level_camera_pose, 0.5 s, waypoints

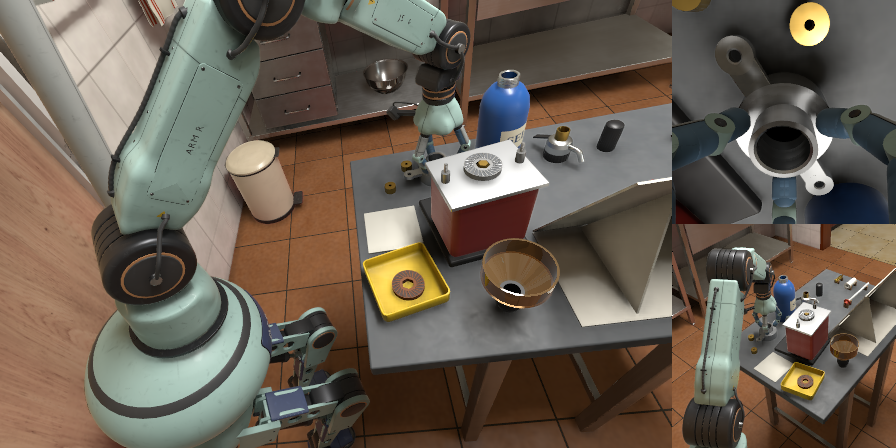R 120 535 633, -1 100 -1, 76 2 65, 49, tips 0 -34 146, 28 16 146, -28 16 146. Base. Camera 583, -15 73 66, 98 20 0
R530634408499600499576502565049t500500500i500500500m500500500 B500500500

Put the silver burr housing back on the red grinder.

R530634408499600499576501565046t500502500i499500501m501499501 B499500500
